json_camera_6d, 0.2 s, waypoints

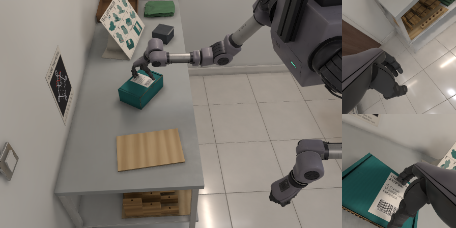R -153 -199 1590, 9 72 68, -85 -30 43, 94, tips 6 -18 120, 25 92 125, 5 89 125, -12 43 56, -28 40 51. L 428 308 1105, 43 62 65, 90 -30 -31, 32, tips 15 -23 124, 23 -70 125, 5 -70 125, -11 -40 66, -27 -38 59. Base. Camera 1110, -2 -69 -72
{"right": {"position": [-0.153, -0.199, 1.590], "rotation": [-0.516, 0.621, -0.590, -0.852, -0.298, 0.430], "gripper": 0.094, "thumb": [0.006, -0.018, 0.120], "index": [0.025, 0.092, 0.125], "middle": [0.005, 0.089, 0.125], "ring": [-0.012, 0.043, 0.056], "little": [-0.028, 0.040, 0.051]}, "left": {"position": [0.428, 0.308, 1.105], "rotation": [-0.005, -0.724, 0.689, 0.901, -0.303, -0.311], "gripper": 0.032, "thumb": [0.015, -0.023, 0.124], "index": [0.023, -0.070, 0.125], "middle": [0.005, -0.070, 0.125], "ring": [-0.011, -0.040, 0.066], "little": [-0.027, -0.038, 0.059]}, "base": [0.000, 0.000, 0.000]}

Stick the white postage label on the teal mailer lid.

{"right": {"position": [-0.149, -0.199, 1.586], "rotation": [-0.516, 0.622, -0.589, -0.850, -0.288, 0.440], "gripper": 0.094, "thumb": [0.005, -0.019, 0.120], "index": [0.025, 0.091, 0.125], "middle": [0.005, 0.089, 0.126], "ring": [-0.012, 0.043, 0.056], "little": [-0.027, 0.040, 0.051]}, "left": {"position": [0.429, 0.308, 1.105], "rotation": [-0.005, -0.723, 0.690, 0.901, -0.303, -0.311], "gripper": 0.032, "thumb": [0.015, -0.023, 0.125], "index": [0.022, -0.070, 0.125], "middle": [0.005, -0.070, 0.125], "ring": [-0.011, -0.040, 0.067], "little": [-0.027, -0.038, 0.059]}, "base": [0.000, 0.000, 0.000]}
